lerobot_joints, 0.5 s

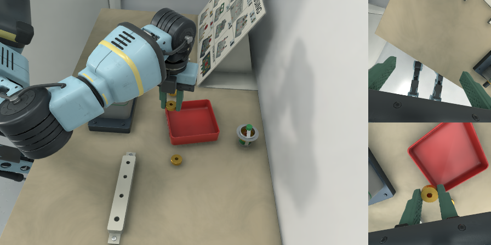R joints -17 119 66 91 108 -100 -32, 519 -419 107, 0 0 -100, 86 -51 0, 27. L joints 155 21 -79 85 -62 112 -107, 471 82 233, 0 0 -100, 0 -100 0, 110. Torso joints 273. Base. Camera 338 -941 661, 26 61 -75, 94 -33 5
{"right_j1.pos": -16.6, "right_j2.pos": 118.6, "right_j3.pos": 66.3, "right_j4.pos": 90.8, "right_j5.pos": 107.7, "right_j6.pos": -100.0, "right_j7.pos": -32.4, "right_grip.pos": 24, "left_j1.pos": 154.8, "left_j2.pos": 20.5, "left_j3.pos": -78.8, "left_j4.pos": 85.0, "left_j5.pos": -62.3, "left_j6.pos": 112.1, "left_j7.pos": -107.1, "left_grip.pos": 100, "t1.pos": 273.1, "forward.pos": 0.0, "left.pos": 0.0, "turn_left.pos": 0.0}

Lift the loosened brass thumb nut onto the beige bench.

{"right_j1.pos": -18.5, "right_j2.pos": 117.2, "right_j3.pos": 57.8, "right_j4.pos": 77.2, "right_j5.pos": 104.9, "right_j6.pos": -94.0, "right_j7.pos": 15.8, "right_grip.pos": 0, "left_j1.pos": 154.9, "left_j2.pos": 20.5, "left_j3.pos": -78.8, "left_j4.pos": 85.0, "left_j5.pos": -62.3, "left_j6.pos": 112.1, "left_j7.pos": -107.2, "left_grip.pos": 100, "t1.pos": 272.9, "forward.pos": 0.0, "left.pos": -0.1, "turn_left.pos": 0.0}
